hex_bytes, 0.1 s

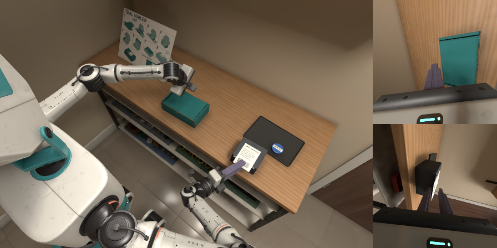R 209 820 340, 83 16 54, 10 -99 14, 23. L 15 753 721, 33 83 46, -48 56 -67, 0. Base. Camera 1701, -2 83 56, 100 2 0

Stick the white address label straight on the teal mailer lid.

800800800800800800F6E800800800800800800FFF800800800
